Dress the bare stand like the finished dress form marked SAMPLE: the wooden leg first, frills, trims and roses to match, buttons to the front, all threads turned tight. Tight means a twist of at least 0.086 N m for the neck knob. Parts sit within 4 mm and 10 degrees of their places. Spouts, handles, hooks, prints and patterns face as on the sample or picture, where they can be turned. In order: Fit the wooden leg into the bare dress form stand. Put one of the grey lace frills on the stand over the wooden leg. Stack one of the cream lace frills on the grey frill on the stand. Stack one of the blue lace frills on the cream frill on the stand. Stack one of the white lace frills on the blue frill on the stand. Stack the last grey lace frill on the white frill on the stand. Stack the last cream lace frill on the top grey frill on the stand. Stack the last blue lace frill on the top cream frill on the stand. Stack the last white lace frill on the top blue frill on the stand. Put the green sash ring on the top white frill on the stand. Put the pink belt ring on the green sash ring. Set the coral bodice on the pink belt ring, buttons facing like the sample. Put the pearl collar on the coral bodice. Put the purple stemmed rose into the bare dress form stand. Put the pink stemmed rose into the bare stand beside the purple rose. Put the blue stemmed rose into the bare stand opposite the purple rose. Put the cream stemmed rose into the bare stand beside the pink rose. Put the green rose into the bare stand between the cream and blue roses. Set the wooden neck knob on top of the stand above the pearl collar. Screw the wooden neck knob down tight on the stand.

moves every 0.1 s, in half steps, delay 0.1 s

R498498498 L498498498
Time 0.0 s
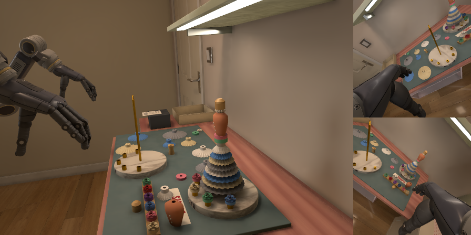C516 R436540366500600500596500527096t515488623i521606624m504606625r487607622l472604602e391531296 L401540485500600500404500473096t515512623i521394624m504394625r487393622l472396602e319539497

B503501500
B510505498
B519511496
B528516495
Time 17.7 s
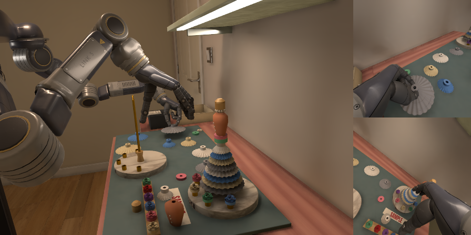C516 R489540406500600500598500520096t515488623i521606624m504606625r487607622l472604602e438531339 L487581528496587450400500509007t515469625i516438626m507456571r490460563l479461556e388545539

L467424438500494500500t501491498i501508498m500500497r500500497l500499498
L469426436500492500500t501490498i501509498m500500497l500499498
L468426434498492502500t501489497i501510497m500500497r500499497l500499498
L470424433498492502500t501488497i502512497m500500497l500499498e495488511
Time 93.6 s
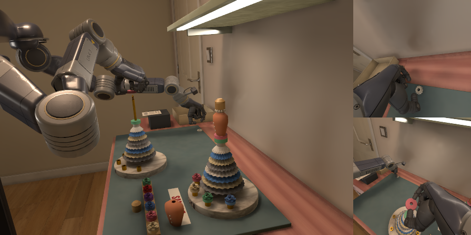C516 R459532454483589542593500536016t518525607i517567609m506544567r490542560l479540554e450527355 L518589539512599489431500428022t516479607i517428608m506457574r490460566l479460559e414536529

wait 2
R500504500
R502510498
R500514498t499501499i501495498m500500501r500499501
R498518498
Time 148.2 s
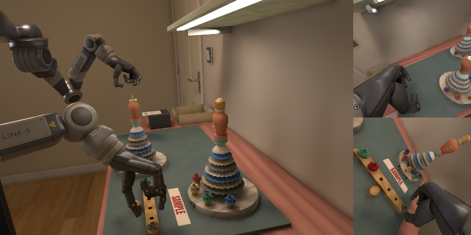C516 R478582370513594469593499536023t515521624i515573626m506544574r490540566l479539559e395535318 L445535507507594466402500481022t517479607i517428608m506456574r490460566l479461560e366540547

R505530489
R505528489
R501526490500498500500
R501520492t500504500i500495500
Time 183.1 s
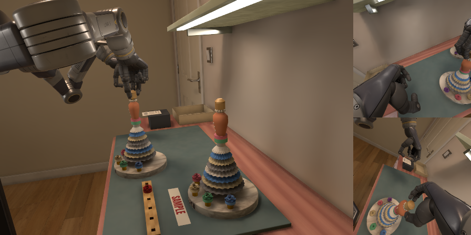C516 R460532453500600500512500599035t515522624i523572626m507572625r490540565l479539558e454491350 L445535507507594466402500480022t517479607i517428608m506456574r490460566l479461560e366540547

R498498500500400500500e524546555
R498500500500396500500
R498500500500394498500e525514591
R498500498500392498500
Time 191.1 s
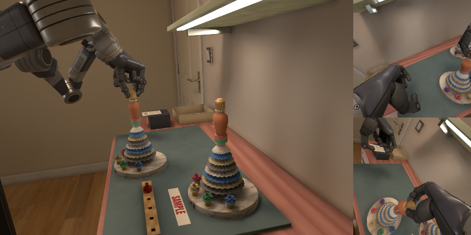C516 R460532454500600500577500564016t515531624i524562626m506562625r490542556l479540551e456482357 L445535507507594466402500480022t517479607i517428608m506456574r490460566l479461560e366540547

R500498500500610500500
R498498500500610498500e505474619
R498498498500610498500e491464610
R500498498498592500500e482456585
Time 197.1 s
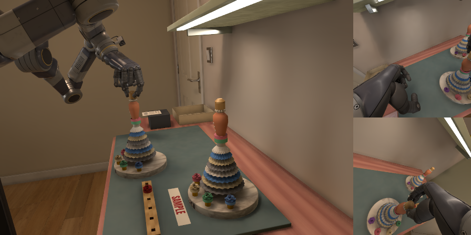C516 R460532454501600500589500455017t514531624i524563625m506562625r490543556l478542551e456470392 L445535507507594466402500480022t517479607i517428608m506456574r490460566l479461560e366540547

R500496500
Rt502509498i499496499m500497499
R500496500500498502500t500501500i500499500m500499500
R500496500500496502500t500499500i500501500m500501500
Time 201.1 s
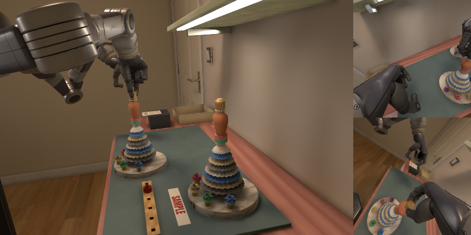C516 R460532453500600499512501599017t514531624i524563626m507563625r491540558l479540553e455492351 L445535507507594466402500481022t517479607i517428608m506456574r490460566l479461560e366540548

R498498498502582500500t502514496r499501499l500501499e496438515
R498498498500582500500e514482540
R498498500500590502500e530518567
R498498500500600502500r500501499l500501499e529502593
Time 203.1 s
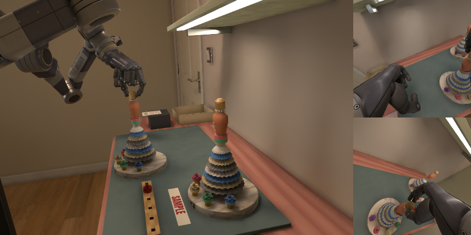C516 R460531454499600500596501473026t514527625i524567626m507568625r490541556l478542551e457472390 L445535508507594466402500480022t517479607i517428608m506456574r490460566l479461560e366540547

R497498494502392500500t501496500l501498506e498516387
R497498494502394500500r500500506l500499504
R497500496502396500500l500500503e487542393
R498500498502400500500r500500504l500500502e483544407
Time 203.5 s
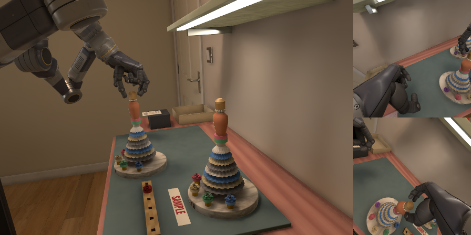C516 R460531453500600500586501551035t514521625i524572626m507572625r490540563l478540556e457475366 L445535507507594466402500481022t517479607i517428608m506456574r490460566l479461560e366540547

R498498500502410500500
R498498498502416500500r500500502
R500498498500416500500l501500501e501562480
R502500498500414500500e506554497
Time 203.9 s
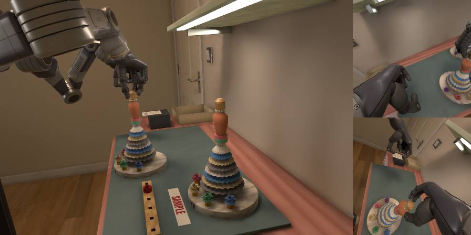C516 R460531453500600500535500594036t515521625i524572626m507572625r490540566l478540558e454486351 L445535507507594466402500480022t517479607i517428608m506456574r490460566l479461560e366540547

R500500498500410500500e513554522
R498500500500404500500l500499501e520548544
R498500500500398500500
R498500498502394498500e526522583
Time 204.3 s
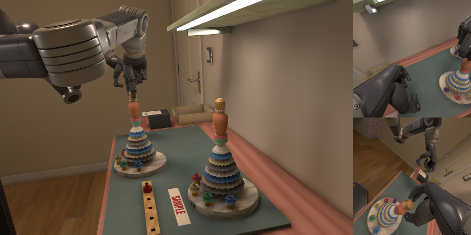C516 R460531453499600499465500594036t515521625i524572626m507572625r490540566l479539559e457497355 L445535507507594466402500481022t517479607i517428608m506456574r490460566l479461560e365540547

R498500498502392498500 Le505500505
R500498500500392498500
R498498500500408500500t500506500i500494500m500495500
R496500499500448500500
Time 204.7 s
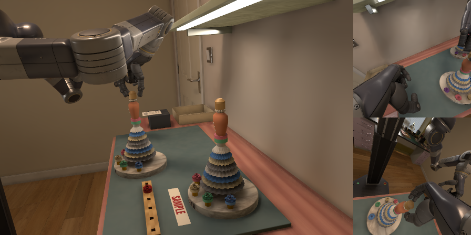C516 R460531454499600500408499540035t515521625i524572626m507572625r490540566l479539560e461499375 L446535508507594466402500480022t517479607i517428608m506456574r490460566l479461560e366540548

Rt500506500i500494500m500495500
R499498494500498498500t500506500i500494500m500495500
Rt500505500i500494500m500495500
Rt500505500i500498500m500495500
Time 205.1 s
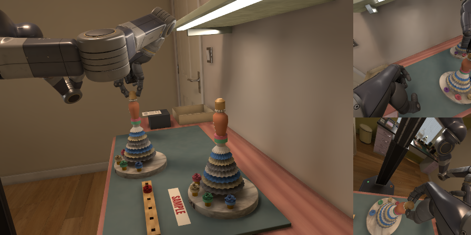C516 R460531454499600501403499526020t514529625i524564626m507565626r490540566l479539560e462499382 L445535507507594466402500480022t517479607i517428608m506456574r490460566l479461560e365540547

Rt501505499i499496499m500498499
Rt502510497i499494498m500496498r500500497l500501498
R500500498500518500500t502515495i499491497m499494497l501500497
R498500498500560500500t502515495m499493497r500500497l501501497e496506440
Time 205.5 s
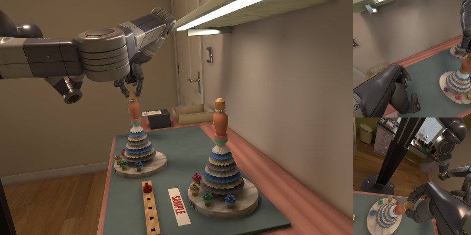C516 R460531454500600500404500528018t515530625i524563626m507564626r490540565l478539558e462499382 L445535508507594466402500481022t517479607i517428608m506456574r490460566l479461560e365540547

R497498496500594498500t502515495i498490497m499492497r500500497l501501498
R497498496500606500500r500500497l500500498e484498401
R497498496502608500500r500500497l500500498
R498498498502608500500m500494498r500500497l500500498
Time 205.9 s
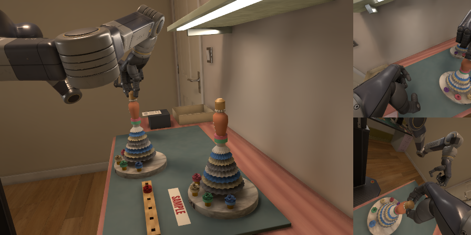C516 R460532454500600499445500583016t514531624i524563626m506562625r490540561l479540555e460500365 L445535507507594466402500480022t517479607i517428608m506456574r490460566l479461560e365540547

R498498498502602500500e472438433
R498498498502592500500r500501497l500501498
R498498498500584500500e479414483
R498498498500582500500
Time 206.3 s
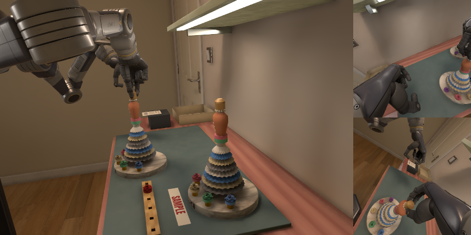C516 R460532453500600500515500599017t515531624i524562626m506562625r490541558l479541553e454489350 L445535507507594466402500480022t517479607i517428608m506456574r490460566l479461560e366540547

R498498500500582500500r499501499l500501498e501458522
R498498500500582502500e522510541
R498498500502592502500e534528568
R498498500500604500500r500501499
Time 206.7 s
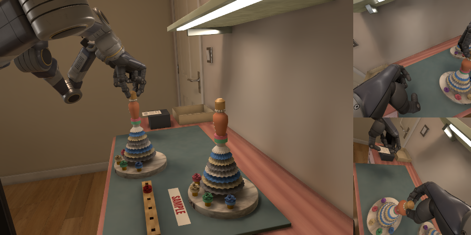C516 R460532453499600500571501571017t514531624i524562626m506562625r490542556l478542551e454479355 L445535507507594466402500481022t517479607i517428608m506456574r490460566l479461560e366540548

R498498500500608500500
R498498500498610500500e505462621
R498498500498612500500e497466620
R500496500498608500500e491478606
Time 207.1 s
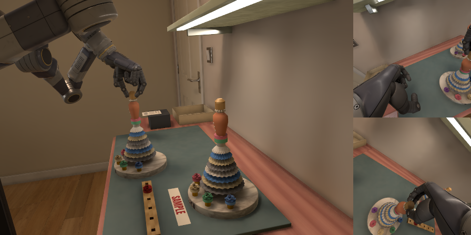C516 R460532454499600501600501497017t514530624i524562626m506562625r490543556l478542550e458476377 L445535507507594466402500480022t517479607i517428608m506456574r490460566l479461560e366540547

R500496500498572500500
R498496498498530498500e494494529
hold
hold
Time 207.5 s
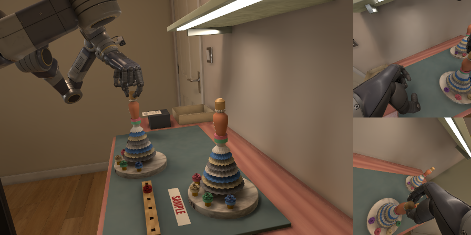C516 R460532454501600500589499455017t513530624i524562626m506562625r490543556l478542550e457473392 L445535508507594466402500480022t517479607i517428608m506456574r490460566l479461560e366540548

R500496498500498502500t503514497i499493498m500495498
Rt501506499i499497499m500498499
R498498498500496500500t500499500i500501500m500501500
R498498498500488500500t500499500i500502500m500502500
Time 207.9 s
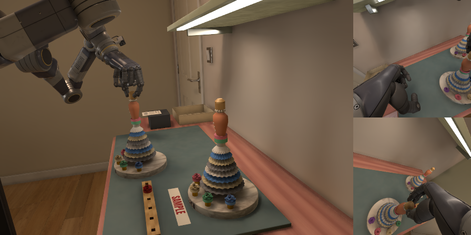C516 R460532454500600500590500456018t513529625i524562626m506562625r490543556l478542550e457472392 L445535507507594466402500481022t517479607i517428608m506456574r490460566l479461560e366540548

R500498498500452502500t500497500i500503500m500503500
R497498496500414502500t500497500i500504500m500504500e503496419
R497500494500396500500t501492500i500508500m500508500r500500503l500499503
R497500494500392500500t501495500m500506500r500499504e496522385
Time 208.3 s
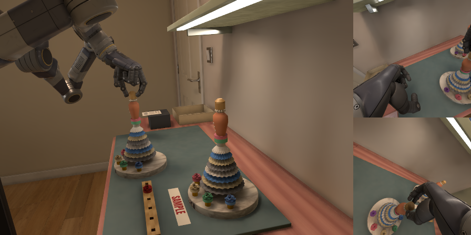C516 R460531454499600500600501500026t513526625i524566626m506567626r490543556l478542551e457472383 L445535508507594466402500481022t517479607i517428608m506456574r490460566l479461560e366540548

R497500494500394500500t502497500r500498507l501498506
R497498496502396500500m501501500l500499503e485544395
R498500498502404500500r500500503e484544415
R498500498502412500500r500500502l500500502
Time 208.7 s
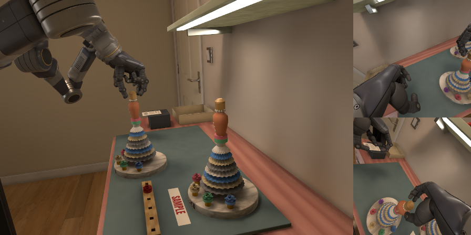C516 R460531453500600499570500572036t515521625i524572626m506572626r490541563l478540556e455479359 L446535507507594466402500481022t517479607i517428608m506456574r490460566l479461560e366540548

R498498498500416502500r500500502
R500498498500416502500r500500502e503560490
R500500498500414500500r500500502l501500502e509550507
R500500500502408498500 Le498498498
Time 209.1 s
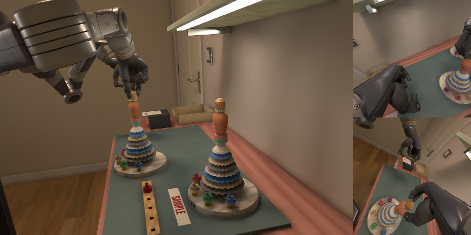C516 R460531453499600499512501599036t515521625i524572626m507572626r490541565l478540558e454491351 L445535507507594466402500480022t517479607i517428608m506456574r490460566l479461560e366540548

R498502500502400500500e521548552
R498500498500396500500l500499501
R500496500500392498500e525510591
R498500500500392498500
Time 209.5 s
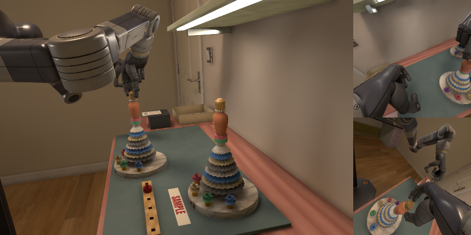C516 R460531453499600500440500580036t515521625i524572626m507572626r490541566l479539560e459501361 L446535507507594467402500480022t517479607i517428608m506456574r490460566l479461560e365540548

R498500500500394498500t500503500i500497500m500498500e515486607
R498500498500422498500t500506500i500494500m500494500
R497498496500466500500t500506500i500493500
R497498494500492498500t500506500i500493500m500494500
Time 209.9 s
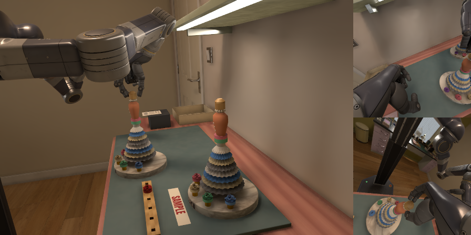C516 R460531454499600500404499527028t515525625i524568626m507568626r490541566l479539560e462499381 L445535508507594466402500480022t517479607i517428608m506456574r490460566l479461560e366540548

Rt500505500i500493500m500494500
Rt500505500i500493500m500494500
R500500498t500502499i499497499m500498499
Rt501508498i499495498m499497498r500500498l500501499
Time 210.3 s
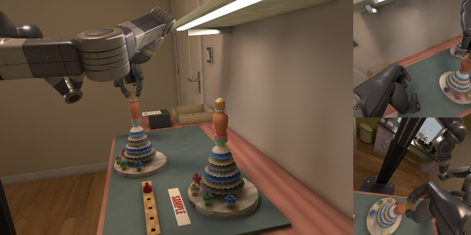C516 R460531454500600501403500526019t515529625i525562627m507563626r490541566l479539560e462499381 L445535507507594466402500481022t517479607i517428608m506456574r490460566l479461560e366540548

R500500498500502500500t501513496i498493497m499494497r500500497l501500497
R500500498500534500500t502515495i498491497m500493497r500500497l501500497
R500498498500578500500r500500497l501501497e493510422
R499498496500602500500t501513496i498490497r500500497l501500497
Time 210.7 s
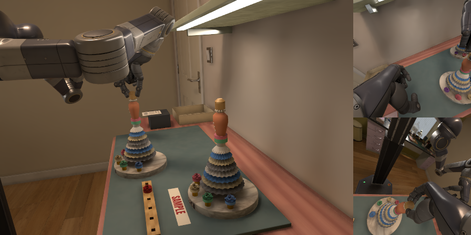C516 R460532454500600500410500544017t515531624i524563626m506562625r490541563l479539557e462500379 L446535508507594466402500481022t517479607i517428608m506456574r490460566l479461560e366540548

R497498496502608500500r500500497l500500498e480496398
R497498496502608500500r500500497l500500498
R498496498500606500500e473454421
R498496498502600500500r500501497l500501498e474426443 Le502500500
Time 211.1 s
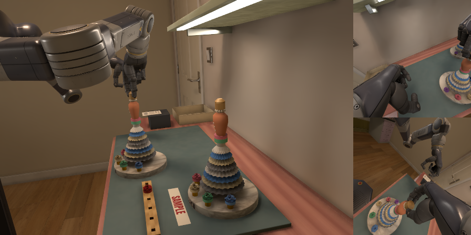C516 R460532454500600499470501595017t514531624i524563626m507563625r490540560l479540554e458499358 L445535507507594466402500480022t517479607i517428608m506456574r490460566l479461560e365540547

R498498498502590500500
R498498498502582500500e481416491
R498498498500580500500t502513496r499501498l500501498e491436511
R498498498500582500500e508478531
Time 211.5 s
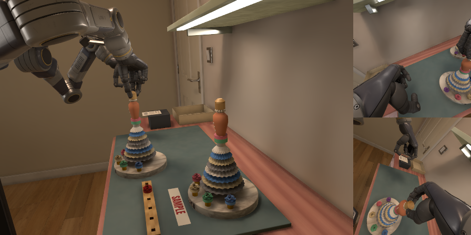C516 R460532453500600500536500593017t514531624i524562626m507563625r490541557l479540552e453482350 L445535507507594466402500481022t517479607i517428608m506456574r490460566l479461560e365540547

R498498498500584500500e517488550
R498498498500590500500
R498498498500598500500
R498498500500606500500e508454612
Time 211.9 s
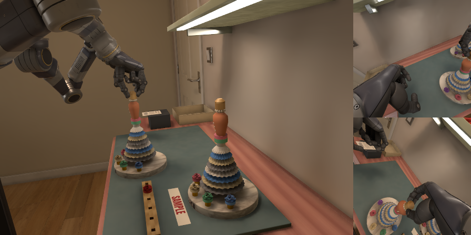C516 R460532454500600500586501551017t514530624i524562626m507562625r490542556l478541551e455476361 L446535507507594466402500480022t517479607i517428608m506456574r490460566l479461560e366540548

R498496500500608500500
R498496500500610500500t503514496r500501500e500486613
R500496498500602500500
R498496498500564498500
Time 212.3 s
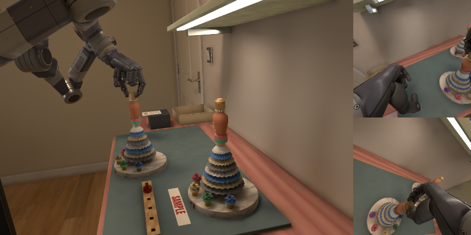C516 R460532454500600500596500472017t514530624i524562626m507562625r490542556l478541551e456469385 L445535508507594466402500481022t517479607i517428608m506456574r490460566l479461560e366540547

hold
hold
hold
hold
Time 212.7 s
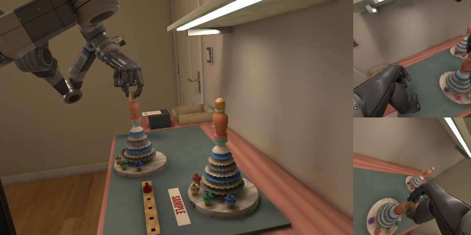C516 R460532454501600500589499455017t514530624i524562626m507562625r490543556l478541551e456470392 L445535507507594466402500481022t517479607i517428608m506456574r490460566l479461560e366540547

hold
Rt504514496
R498494498
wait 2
Rt503511497i499494498m499496498
R498494498500498500500t501504499i500498499m500498499
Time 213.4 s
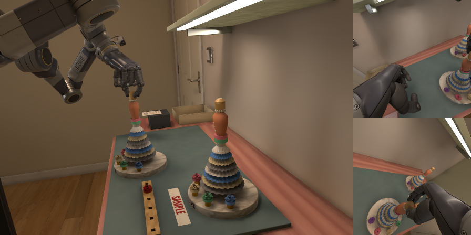C516 R460532454500600500589500455017t514530624i524562626m507563625r490543556l478541551e456470392 L446535507507594466402500480022t517479607i517428608m506456574r490460566l479461560e365540547

R500496498500496500500t500499500i500501500m500501500
R500496498500488500500t500498500i500502500m501502500
R498496498500452500500t500497500i500503500m500503500e500490456
R497500496500414502500t500496500i500504500m500504500
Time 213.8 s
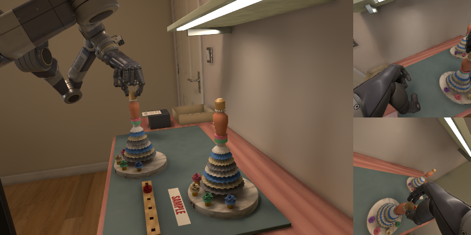C516 R460531454500600500593500464022t514528624i524564626m507565626r490543556l478541551e456470391 L445535508507594466402500481022t517479607i517428608m506456574r490460566l479461560e365540547

R497500494500396502500t501494500i500508500m500507500r500500503l500500503e513536391
R497500494502392500500t501496500r500499504l500499503
R499500494502396500500m500503500r500498507l501498506
R497500496500400500500l500499504e488550401
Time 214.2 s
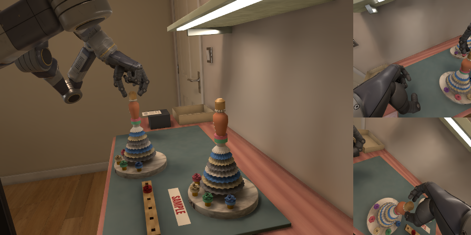C516 R460531454499600500592501540035t515522624i524572626m507572625r490542559l478541554e457475370 L445535507507594466402500481022t517479607i517428608m506456574r490460566l479461560e366540547

R498500498502406500500r500501503l500500503
R498498498502412500500i499499500r500500502l500500502
R500500498500414500500r500500502
R500500498500414500500r500499502
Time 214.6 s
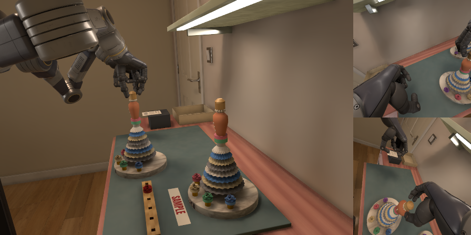C516 R460531453500600500544500590035t515522624i524572626m507572626r490541564l478540558e455487353 L445535507507594466402500480022t517479607i517428608m506456574r490460566l479461560e366540548

R500500498500412500500l501500501e505548507 Le502498500
R498500498500406500500e512536529 Le502498500
R498500500500402500500
R498500500502396500500e522528570
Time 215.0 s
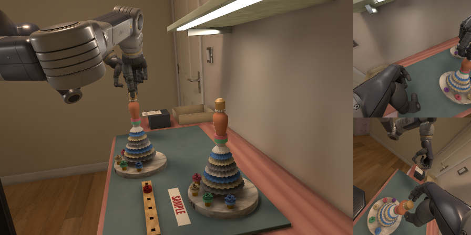C516 R460531453500600500476500597035t515522624i523571626m507572626r490540566l479539559e456498354 L445535507507594467402500481022t517479607i517428608m506456574r490460566l479461560e366540548

R498500500502392498500
R498500498500392498500
R498500498500394498500t500501500i500497500m500498500e515486605
R498498500500424500500t500505500i500494500m500494500
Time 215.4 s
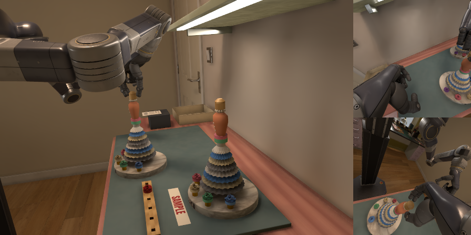C516 R460531454499600500413499550035t515522624i523571626m507572626r490540566l479539559e461502372 L445535507507594466402500481022t517479607i517428608m506456574r490460566l479461560e365540547

R498496498500466500500i500494500
R499498496500490498500t500504500i500493500m500494500
Rt500504500i500493500m500494500
Rt500504500i500498499m500494500
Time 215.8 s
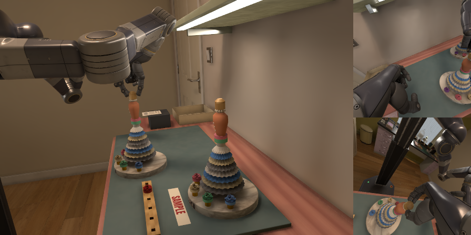C516 R460531454499600501403499525023t515527624i523564626m507565626r490540566l479539559e462500382 L445535508507594466402500480022t517479607i517428608m506456574r490460566l479461560e365540547

Rt500504500m500499500
Rt500503499i500494498m500497498
R499500496500502500500t501509497i499490498m499494497r500500498l500500498
R499500496500534500500t501515495i498487497m499490496r500500497e499502466
